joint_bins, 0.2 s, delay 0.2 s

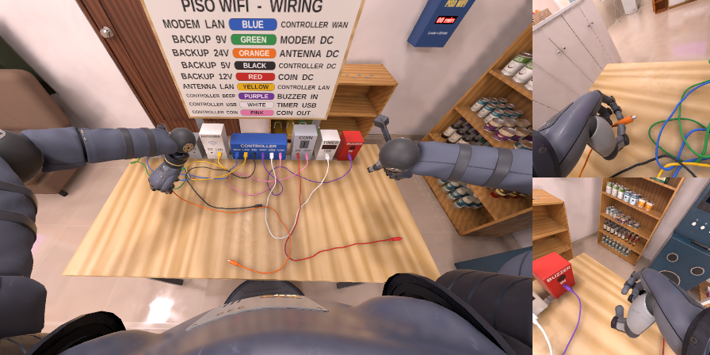R joints 105 77 -125 128 -138 90 -31, 449 -420 157, 34 4 -94, 10 -99 0, 12, tips 17 28 106, 18 66 108, 7 43 74, -10 40 66, -22 39 60. L joints 90 34 -119 87 -96 99 6, 511 307 77, 15 12 -98, 63 -77 0, 0, tips 17 -35 106, 20 -56 108, 7 -45 62, -10 -43 56, -22 -42 51. Torso joints 722. Base. Head -6 54. Camera 122 -8 624, 58 -6 -81, -11 -99 0

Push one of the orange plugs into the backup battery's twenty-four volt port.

128 128 128 128 128 128 128 33 128 128 128 128 128 128 128 128 128 128 128 128 128 128 128 130 130 124 123 114 116 100 0 128 128 128 128 128 128 128 128 128 128 128 128 128 128 128 128 128 128 128 128 128
